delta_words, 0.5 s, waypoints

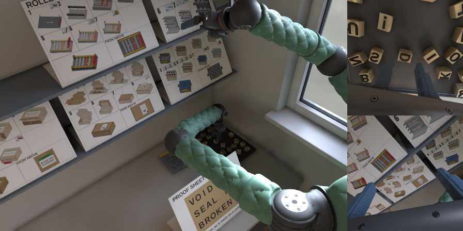R 58 498 981, -61 51 60, 79 46 41, 110. L 187 1381 1318, 0 100 0, 54 0 -84, 36. Base. Camera 1442, -3 67 74, 100 5 0

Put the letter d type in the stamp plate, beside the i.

R left 1 L right 3 down 33 away 4 tipaway 0 B500500500
